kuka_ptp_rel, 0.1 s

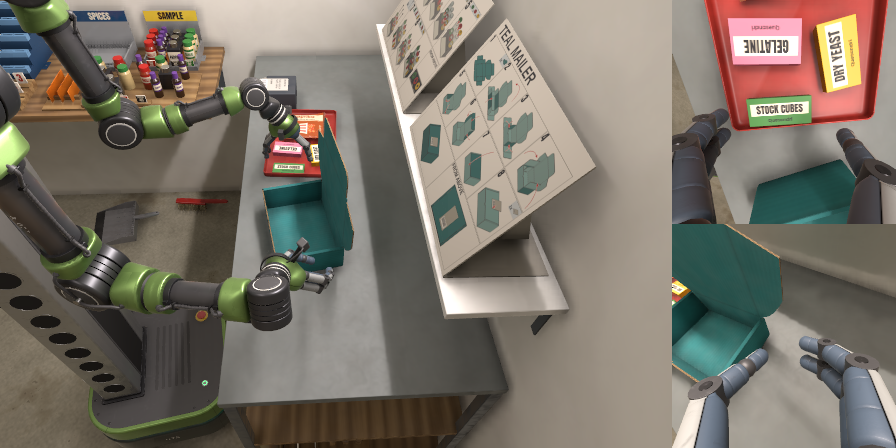R joints 25 0 102 63 -107 33, 540 -236 995, 66 39 -64, 51 -86 0, 34, tips 0 -26 146, 12 25 146, -12 25 147. L joints 6 2 98 17 -61 145, 551 255 902, 6 9 -99, 91 -41 2, 118, tips 0 68 146, 12 -67 146, -12 -67 147. Torso joints 737. Base. Camera 437 -776 1806, 16 62 -77, 97 -23 2

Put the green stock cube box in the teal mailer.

R: GRIP(34.0)
L: PTP_REL {A1 0.16, A2 0.27, A3 -1.76, A4 -0.53, A5 1.24, A6 1.18}
L: GRIP(118.1)
